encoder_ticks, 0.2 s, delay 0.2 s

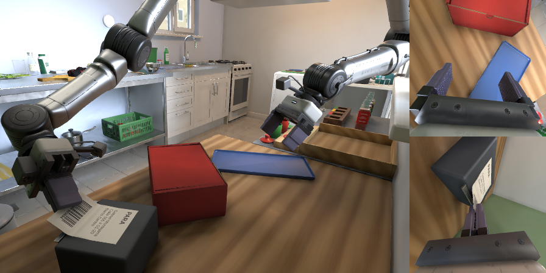R joints 36 8 -36 39 95 -61 -28, 579 -55 101, 9 86 -51, -27 51 82, 0. L joints -51 18 -21 131 3 -41 -14, 138 127 138, 49 -37 -79, -60 -80 0, 94. Torso joints 564. Camera 706 319 346, -75 -56 -36, -61 79 3
2455,2143,1636,2494,3124,1355,1732,0,1468,2255,1811,3537,2086,1585,1892,94,564

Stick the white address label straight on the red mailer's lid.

2408,2238,1591,2747,3102,1390,1921,0,1466,2256,1812,3539,2086,1585,1892,94,563
